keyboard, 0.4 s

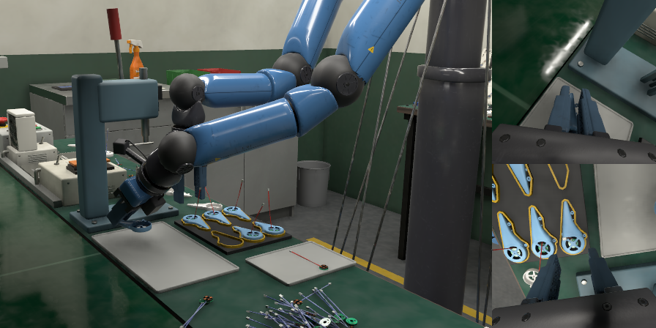R -119 359 1186, 0 100 1, -81 1 -59, 42. L -252 374 1090, -60 68 42, 53 -5 85, 16. Base. Camera 426, 0 24 97, 100 -1 0

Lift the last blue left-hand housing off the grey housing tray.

R> d28 r70 w1 k10 e1 l7 z10 L> d68 r58 s2 i18 e6 j5 x6
